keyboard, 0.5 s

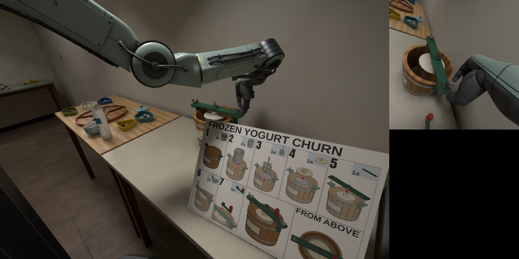R 173 289 723, -3 99 12, -10 -12 99, 20, tips 20 28 148, 20 84 150, 8 52 88, -13 48 79. Base. Camera 505, -5 46 89, 99 10 0

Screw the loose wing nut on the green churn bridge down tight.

> d7 r4 s28 k6 e2 l1 middle -1 0 1
